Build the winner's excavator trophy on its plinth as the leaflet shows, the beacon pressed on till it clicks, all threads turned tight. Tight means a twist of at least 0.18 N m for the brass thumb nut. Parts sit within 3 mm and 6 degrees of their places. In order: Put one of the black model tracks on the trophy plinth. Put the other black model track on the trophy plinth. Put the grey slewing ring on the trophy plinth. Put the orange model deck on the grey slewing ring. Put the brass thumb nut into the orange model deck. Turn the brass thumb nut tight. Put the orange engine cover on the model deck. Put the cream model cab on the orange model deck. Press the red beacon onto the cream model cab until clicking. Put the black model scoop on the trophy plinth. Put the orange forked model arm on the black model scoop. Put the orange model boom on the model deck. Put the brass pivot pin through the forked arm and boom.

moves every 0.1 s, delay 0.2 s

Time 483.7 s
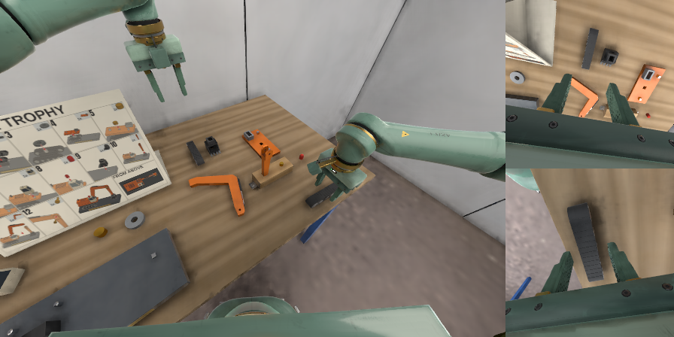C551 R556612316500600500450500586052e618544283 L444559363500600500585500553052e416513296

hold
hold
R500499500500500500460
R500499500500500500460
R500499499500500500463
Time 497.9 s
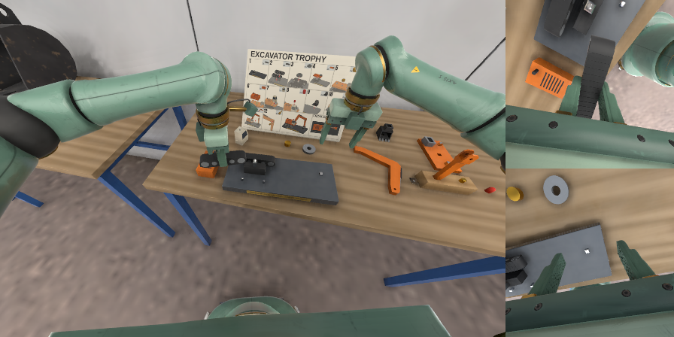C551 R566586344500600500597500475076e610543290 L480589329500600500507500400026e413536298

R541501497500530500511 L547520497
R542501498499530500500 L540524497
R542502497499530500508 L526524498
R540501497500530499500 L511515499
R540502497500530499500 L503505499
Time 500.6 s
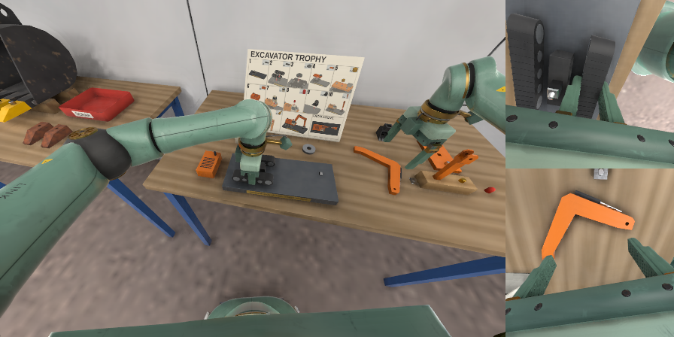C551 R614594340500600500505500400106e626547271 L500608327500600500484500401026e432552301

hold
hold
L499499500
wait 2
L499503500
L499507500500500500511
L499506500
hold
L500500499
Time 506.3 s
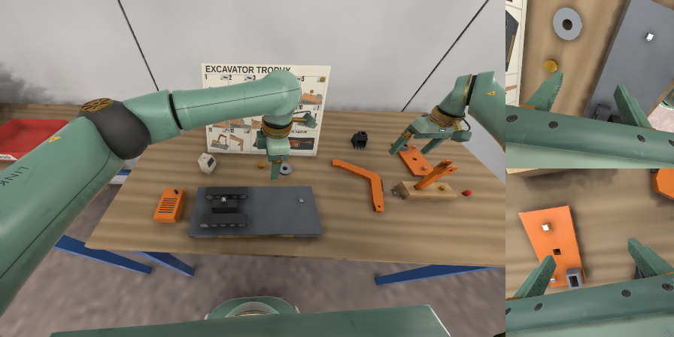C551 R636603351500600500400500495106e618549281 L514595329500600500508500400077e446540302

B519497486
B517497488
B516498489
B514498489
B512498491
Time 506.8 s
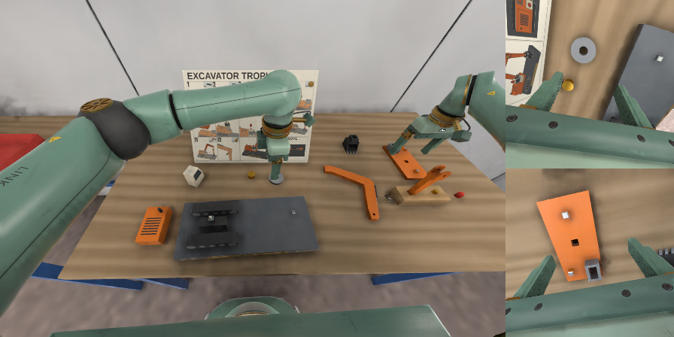C551 R636604351500600500400500495106e618549281 L514595329500600500508500400077e446540302

B510499493
B507499495
B505499496
hold
hold
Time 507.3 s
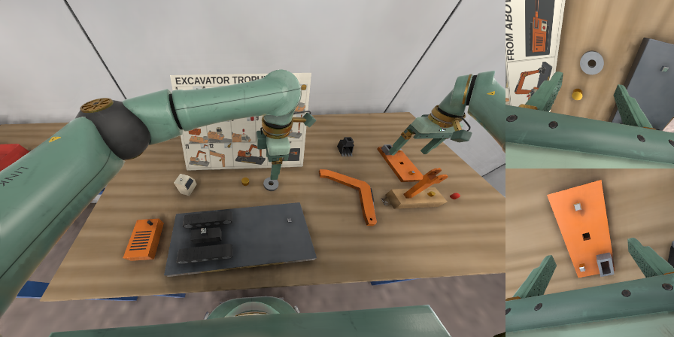C551 R636604351500600500400500495106e618549281 L514595329500600500508500400077e446540302

hold
hold
hold
L500513497
L500526494
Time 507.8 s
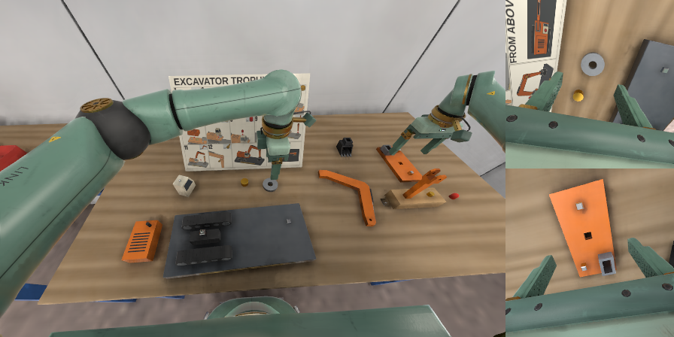C551 R636603351500600500400500495106e618549282 L514595329500600500508500400077e446540303

L499532493
L499529494
L500518496
hold
hold
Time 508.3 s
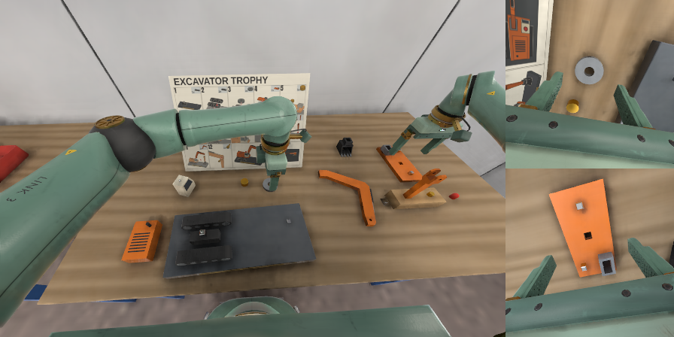C551 R636603351500600500400500495106e618549282 L513607326500600500508500400077e445548302

hold
L501501501500503500500
L501504501500506500500
L502511501500507500500
L501517502500506500500
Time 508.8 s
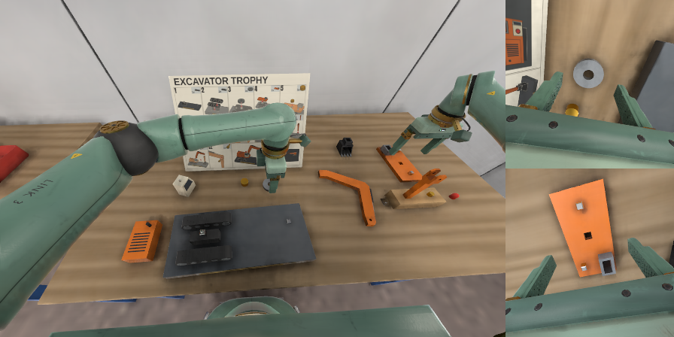C551 R636603351500600500400500495106e618549282 L514609326500600500504500400077e445549301

L501518501
L500515500
L500509499
hold
hold
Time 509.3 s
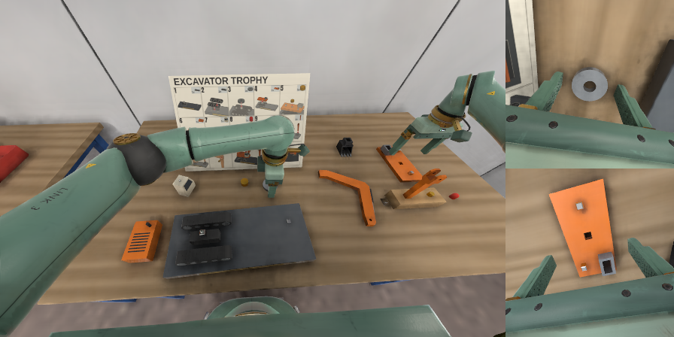C551 R636603351500600500400500495106e618549282 L514618327500600499498499400077e447555300

L500499500500500500460
L500499500500500500460
L500499499500500500460
L499499499500500500460
L499499500500500500490
L500500500500500500490
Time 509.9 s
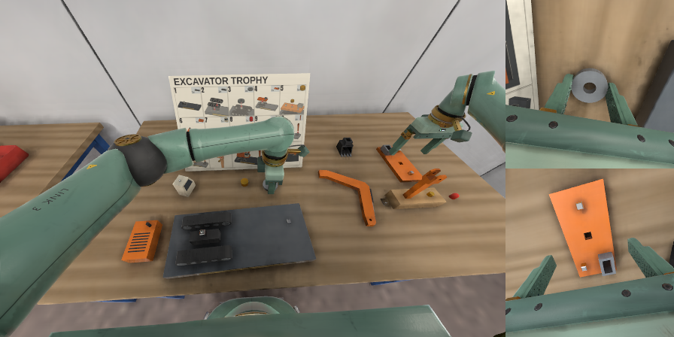C551 R636603351500600500400500495106e618549282 L515618327500600500498500400049e447555300

L500500499501500500490
hold
L500499500500500500500
hold
hold
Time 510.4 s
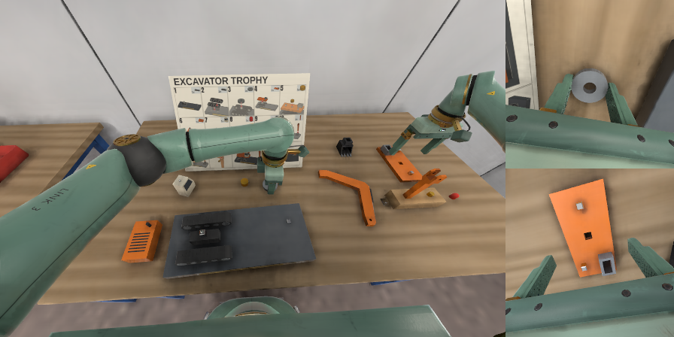C551 R636603351500600500400500495106e618549282 L514618327500600500498500400049e447555300

hold
R500506494
R501514490
R502523492
R501526497
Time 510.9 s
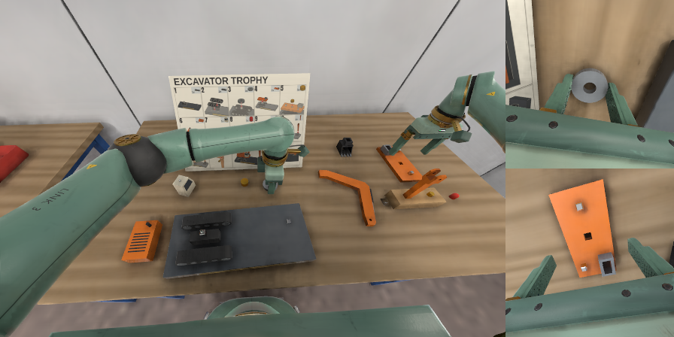C551 R636604351500600500400500495106e619549281 L514618327500600500498500400049e448555300

R499523499
R499516499
R499507499
hold
hold
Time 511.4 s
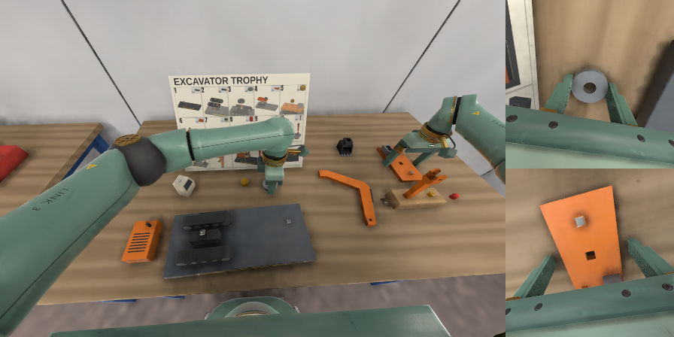C551 R636616349500600500400500495106e618555279 L514618327500600500498500400049e447555300

R500500500500499500460
R500500500500499500460
R500499499500500500460
R500499499500500500460
R500499499500500500490
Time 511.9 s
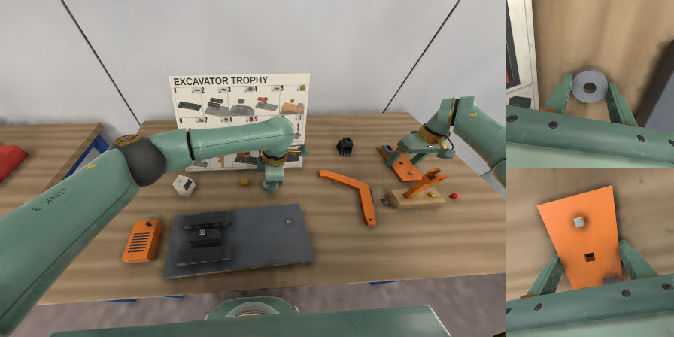C551 R636617349500600500400500494080e618555279 L514618327500600500498500400049e447555300

R500499500500500500490
R500499500500500500490
hold
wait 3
R499490499 L499490499
R500480499 L499481499
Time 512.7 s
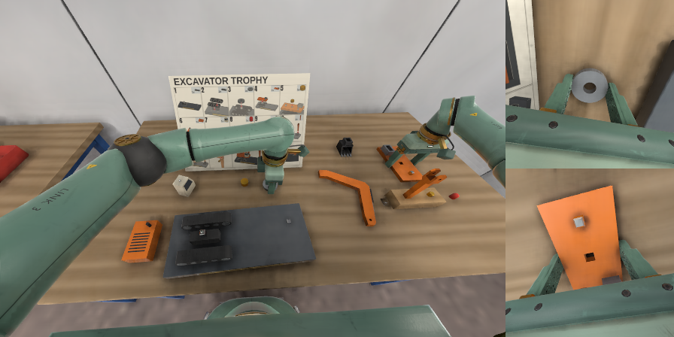C551 R636617349500600500400500494080e618555279 L514618327500600500498500400049e447555300

R500476500 L500477499
R500479500 L500480499
R500488500 L500488500
R499495499
L500499499
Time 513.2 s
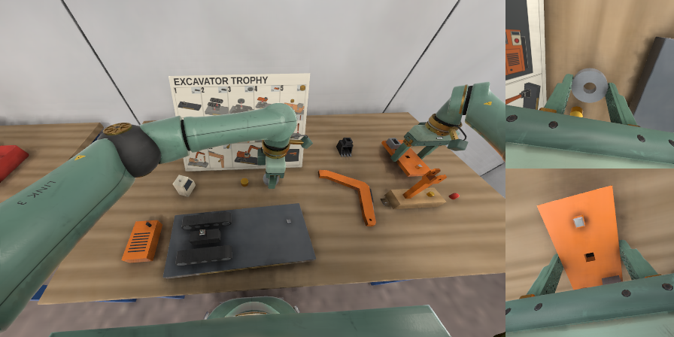C551 R636608349500600500400500494080e620551279 L514609327500600500498500400049e446550301

hold
R500498500
R500493500e499494500 L500494499e500494498
R500485499501500500500e498485499 L500485499e501485496
R500476499e496477499 L500477499e502477494
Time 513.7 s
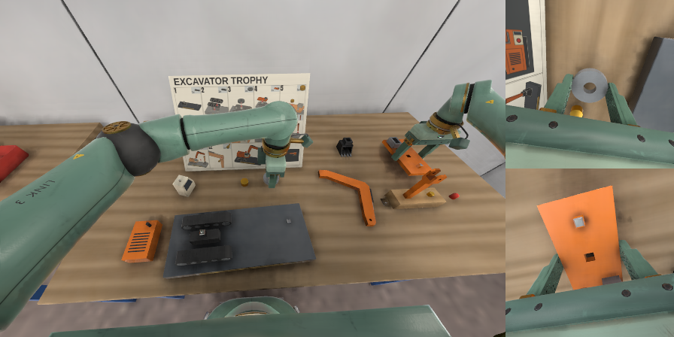C551 R636607349500600500400500494080e620551279 L514609327500600500498500400049e446550301

R499472499e495474501 L500473499501500500500e502475493
R499474499e495474501 L499474499e502477493
R500478499e494475501 L499478500e503479493
R500479500e493476503 L500480500e504480493
R500482500e492477503 L500483499e504483493
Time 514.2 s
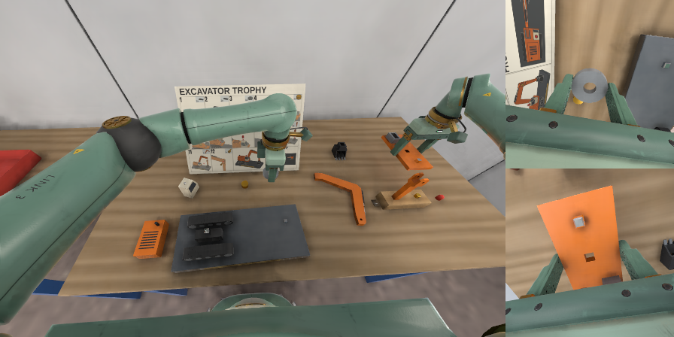C551 R636605353500600501400500494080e618550283 L514606331500600501498501400049e447549303

R499488500e491481504 L499489500500500500500e504489493
Re495492503 L499496500
R500500499
hold
R500498500500500500500
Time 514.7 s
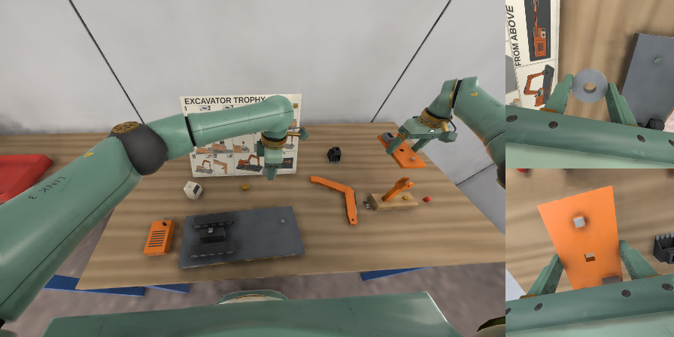C551 R636608357500600500400500494080e613549288 L514610335500600500498500400049e449550303

hold
L496499495
L487499486499499500500
L476498476499498500500
L466497466499498500500
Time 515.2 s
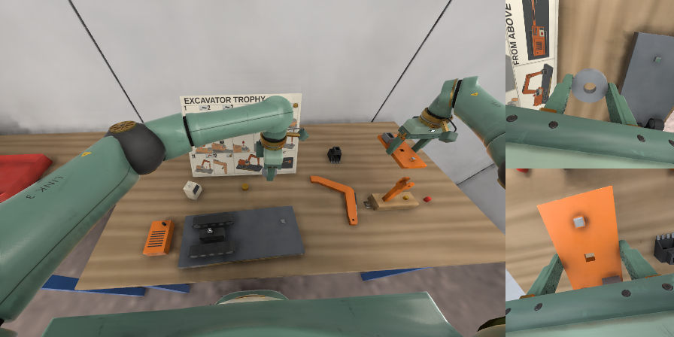C551 R636608357500600500400500494080e613549288 L513609333500600500498500400049e448550303

L460496460499497500500
L458496457499497500500
L458496456499497501500
L458496456499497501500
L458497456498497501500
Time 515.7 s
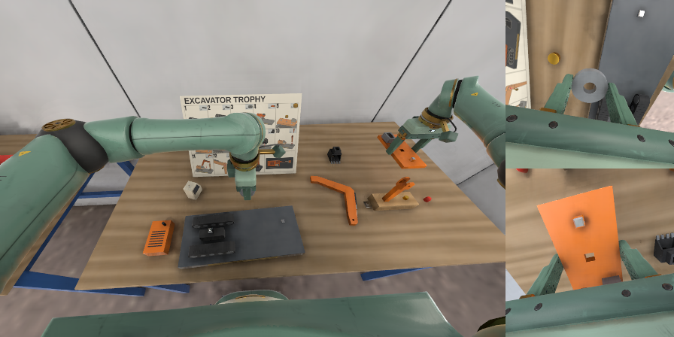C551 R636608357500600500400500494080e613549288 L493608314501600501503501400049e424549302

L458498457498496501500
L462503461e464502482
L473512471499498501500
L484516482499498501500
L493510492
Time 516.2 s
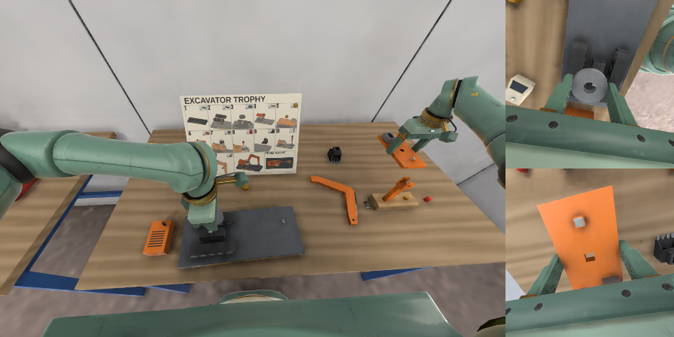C551 R636608357500600500400500494080e614549288 L472608293501600500508500400049e401546294

hold
hold
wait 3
L501500500
hold
hold
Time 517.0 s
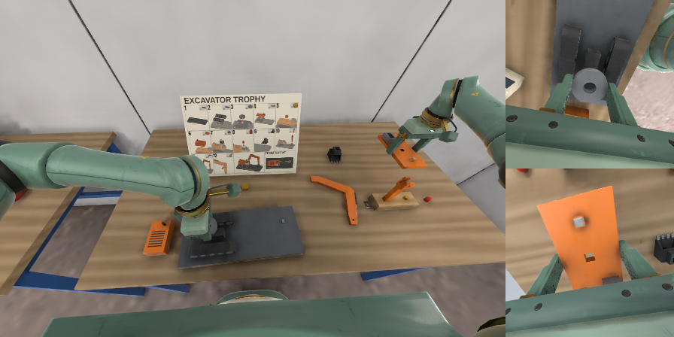C551 R636608357500600500400500494080e614549288 L470611290500600499510499400049e397549291

hold
L499510499
L499519499
L500518499
L500511500501500499500
L500504500
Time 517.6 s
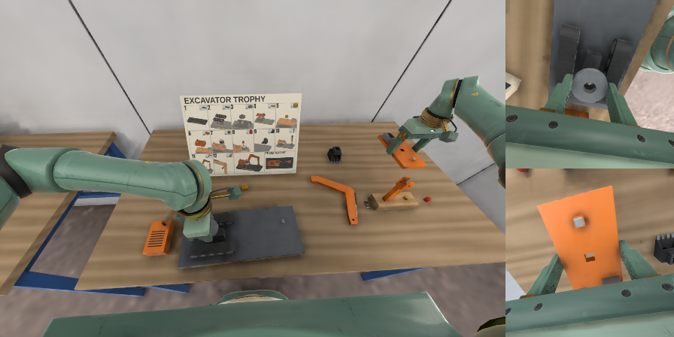C551 R636608357500600500400500494080e614549288 L470616290500600499510499400049e398553291

hold
hold
L500504499
L500509499
L500510500
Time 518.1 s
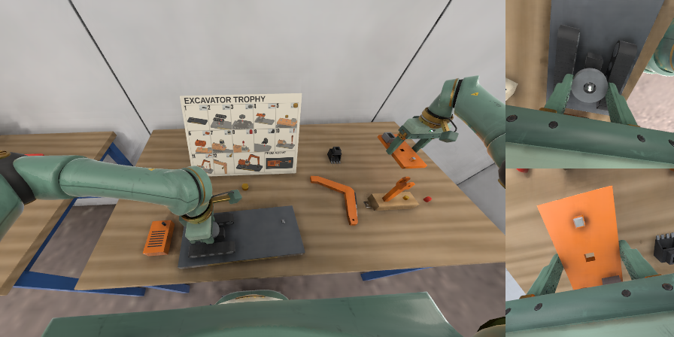C551 R636608357500600500400500494080e614549288 L470619290501600500510500400049e397555290

L499508499500500500512
L499505499
hold
L500500500
hold
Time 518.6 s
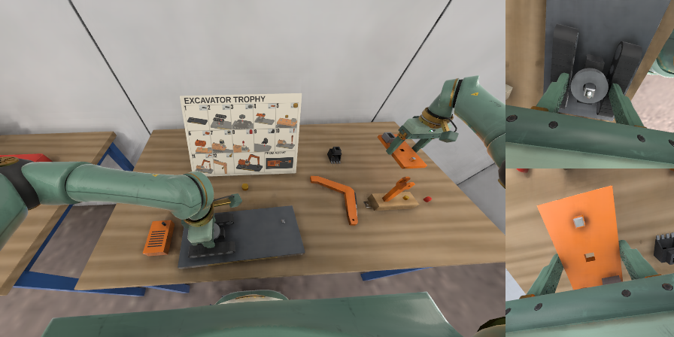C551 R636608357500600500400500494080e614549288 L470623289501600500510500400061e397558289

hold
R491499497500493500500 L500486500
R481498494500484500500 L498471500
R472497491500477500500 L489460502
R465497488500472500500 L478455504
R461497487500469500500 L466457508
